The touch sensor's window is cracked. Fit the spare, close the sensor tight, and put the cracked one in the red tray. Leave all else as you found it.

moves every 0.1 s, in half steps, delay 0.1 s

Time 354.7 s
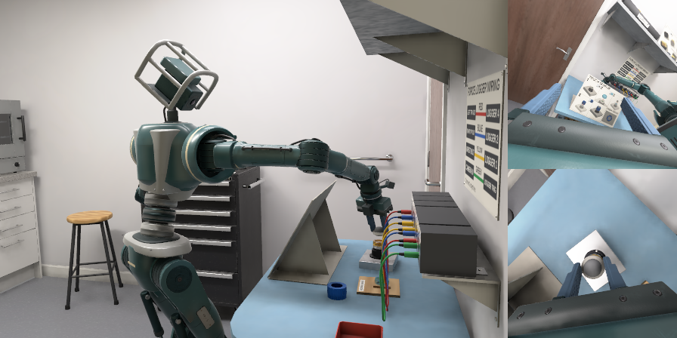C507 R605606624526594522564500424040e540533560 L470536740589507456461463416110e380588734

R489490489498490501500
R475484476498480501500
R454488456500474500500
R437504442500474500500
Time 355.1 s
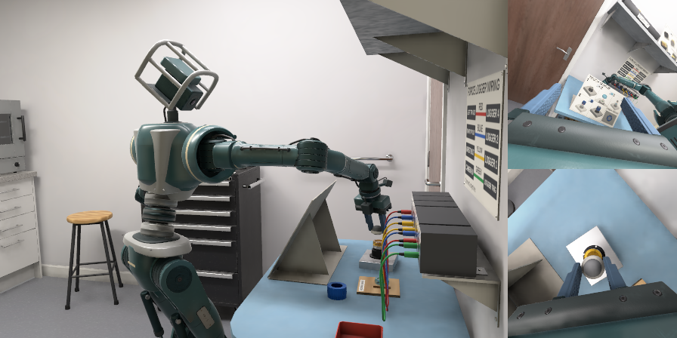C507 R600604619523594525573500432040e536533553 L470536740589507456461463416110e380588734

R428524432498474501500
R429544434499474503500
R440568445501474502500
R451584455500474500500
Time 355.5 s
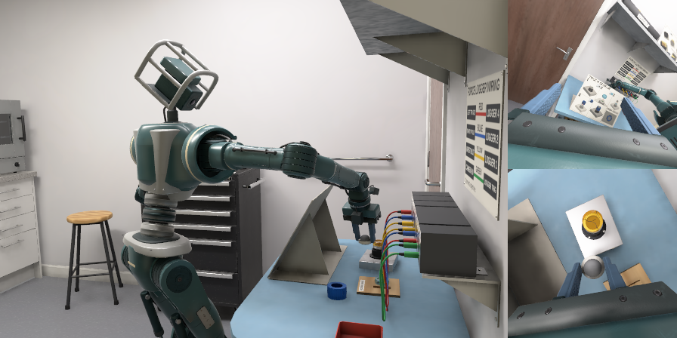C507 R584615604517594529586500449040e526534539 L470536740589507456461463416110e381588734

R469586472500474500500
R483576485502476499500
R493556494502484499500
R499538498
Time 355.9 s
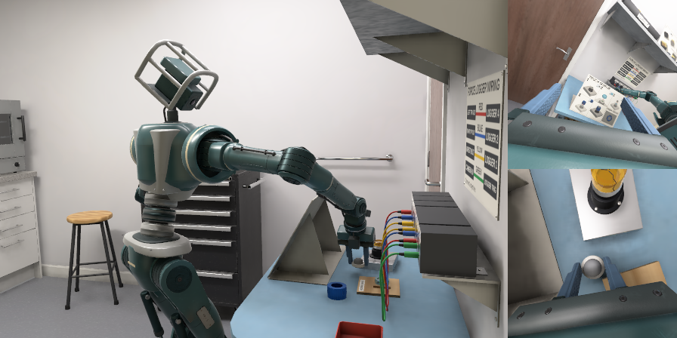C507 R581628601513594532592500461040e527537540 L470536740589507456461463416110e380588734

R501524502e512502512
R500520500e508498510
R502510499
R499506498498500501520
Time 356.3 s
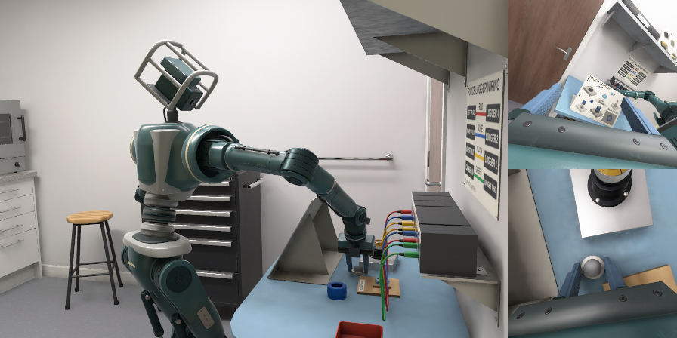C507 R581632602513594532592500462040e528537542 L470536740589507456461463416110e381588734

hold
hold
hold
hold
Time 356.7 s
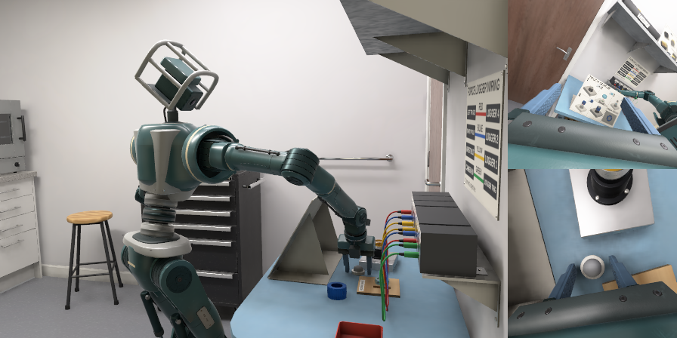C507 R581633601513594531592500462060e529538542 L470536740589507456461463416110e381588734

hold
R500484500
R501464502502502499500
R508444508503512497500
R517432515505520496500
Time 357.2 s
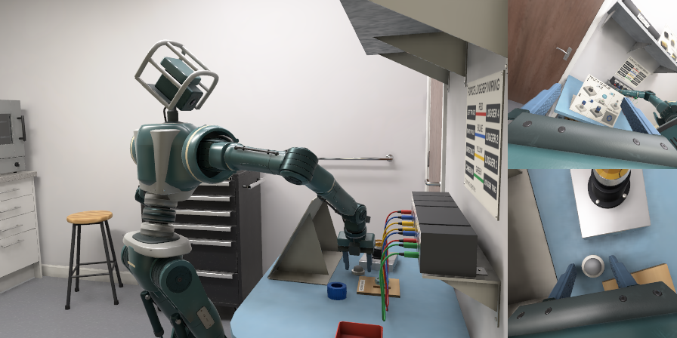C507 R581628602514594532592500460060e526536540 L470536740589507456461463416110e381588734

R528426525505524496500
R536428535507526495500
R542436543507526495500
R548442547507526495500
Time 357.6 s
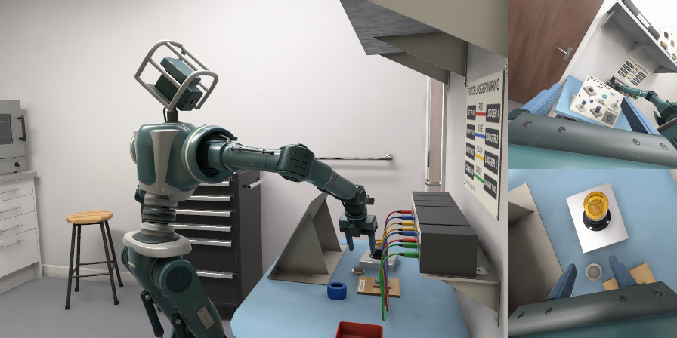C507 R588611609524592532582498443060e527534540 L470536740589507456461463416110e381588734

R554456551508526492500
R553472549508524492500
R543492541510524494500e526494532
R530508526510522494500
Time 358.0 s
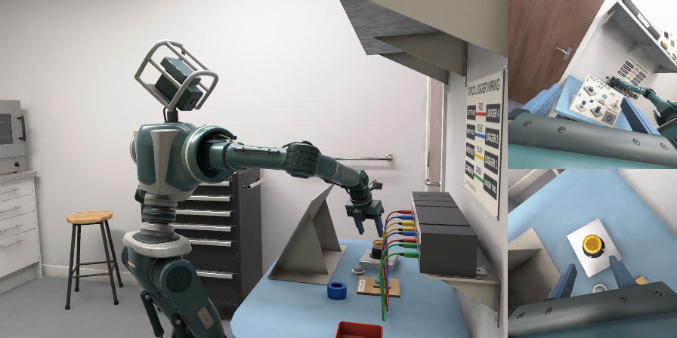C507 R598605618533589532571498430060e533533547 L470536740589507456461463416110e381588734

R515510511507514495500
R503506503502506499500
hold
hold
